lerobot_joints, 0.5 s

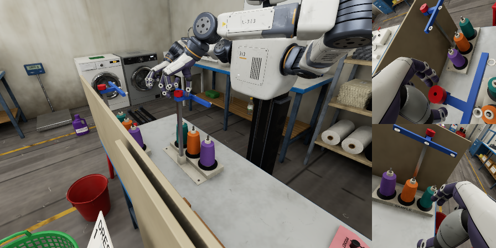R joints 42 92 -38 140 -126 57 -105, 458 -301 238, 25 22 -94, 96 -18 21, 73, tips 15 3 124, 24 91 126, 6 91 125, -10 40 66, -22 39 59. L joints 121 33 -106 103 98 -53 29, 542 30 315, 0 0 -100, -74 68 0, 47, tips 15 -16 124, 24 -78 125, 7 -78 126, -10 -40 66, -21 -39 59. Torso joints 658. Camera 857 556 535, -48 -73 -49, -82 57 -4
{"right_j1.pos": 41.5, "right_j2.pos": 92.3, "right_j3.pos": -37.7, "right_j4.pos": 139.9, "right_j5.pos": -126.3, "right_j6.pos": 56.8, "right_j7.pos": -105.0, "right_grip.pos": 76, "right_thumb_x.pos": 14.9, "right_thumb_y.pos": 2.5, "right_thumb_z.pos": 124.5, "right_index_x.pos": 24.0, "right_index_y.pos": 91.0, "right_index_z.pos": 125.6, "right_middle_x.pos": 6.1, "right_middle_y.pos": 90.9, "right_middle_z.pos": 125.1, "right_ring_x.pos": -9.8, "right_ring_y.pos": 39.8, "right_ring_z.pos": 65.6, "right_little_x.pos": -21.5, "right_little_y.pos": 39.2, "right_little_z.pos": 59.1, "left_j1.pos": 120.5, "left_j2.pos": 33.0, "left_j3.pos": -105.7, "left_j4.pos": 102.8, "left_j5.pos": 98.2, "left_j6.pos": -53.1, "left_j7.pos": 28.9, "left_grip.pos": 49, "left_thumb_x.pos": 14.8, "left_thumb_y.pos": -15.7, "left_thumb_z.pos": 124.0, "left_index_x.pos": 24.2, "left_index_y.pos": -78.4, "left_index_z.pos": 125.1, "left_middle_x.pos": 6.5, "left_middle_y.pos": -77.9, "left_middle_z.pos": 125.6, "left_ring_x.pos": -9.6, "left_ring_y.pos": -40.1, "left_ring_z.pos": 66.0, "left_little_x.pos": -21.1, "left_little_y.pos": -39.2, "left_little_z.pos": 59.4, "t1.pos": 658.0}

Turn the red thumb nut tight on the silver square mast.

{"right_j1.pos": 41.6, "right_j2.pos": 92.2, "right_j3.pos": -37.5, "right_j4.pos": 139.8, "right_j5.pos": -126.1, "right_j6.pos": 56.9, "right_j7.pos": -105.2, "right_grip.pos": 76, "right_thumb_x.pos": 14.9, "right_thumb_y.pos": 2.8, "right_thumb_z.pos": 124.5, "right_index_x.pos": 23.9, "right_index_y.pos": 91.4, "right_index_z.pos": 125.4, "right_middle_x.pos": 6.1, "right_middle_y.pos": 91.1, "right_middle_z.pos": 125.1, "right_ring_x.pos": -9.8, "right_ring_y.pos": 39.8, "right_ring_z.pos": 65.8, "right_little_x.pos": -20.9, "right_little_y.pos": 39.0, "right_little_z.pos": 58.3, "left_j1.pos": 132.1, "left_j2.pos": 16.0, "left_j3.pos": -115.8, "left_j4.pos": 102.0, "left_j5.pos": 90.4, "left_j6.pos": -74.9, "left_j7.pos": 97.8, "left_grip.pos": 49, "left_thumb_x.pos": 14.9, "left_thumb_y.pos": -15.8, "left_thumb_z.pos": 124.0, "left_index_x.pos": 23.8, "left_index_y.pos": -78.2, "left_index_z.pos": 124.8, "left_middle_x.pos": 6.5, "left_middle_y.pos": -77.8, "left_middle_z.pos": 125.6, "left_ring_x.pos": -9.5, "left_ring_y.pos": -40.1, "left_ring_z.pos": 66.3, "left_little_x.pos": -20.9, "left_little_y.pos": -39.2, "left_little_z.pos": 59.5, "t1.pos": 657.1}
